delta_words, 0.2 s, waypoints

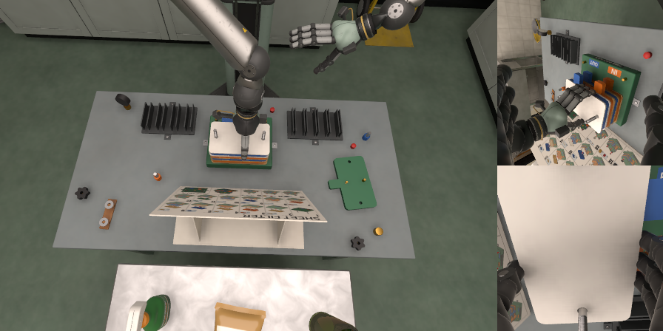R 7 784 408, -3 100 -1, 2 1 100, 109, tips 0 -66 145, 23 61 147, 0 61 147, -23 61 147. L 187 610 588, -78 63 2, 63 78 -2, 126, tips 0 75 145, 23 -74 147, 0 -74 147, -23 -74 147. Base. Camera 906, 2 93 37, 100 -3 0

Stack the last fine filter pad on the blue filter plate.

R right 0 open 2t500500500i500502500m500502500r500502500 L right 0t500501500i500500500m500501500r500500500 B500500500
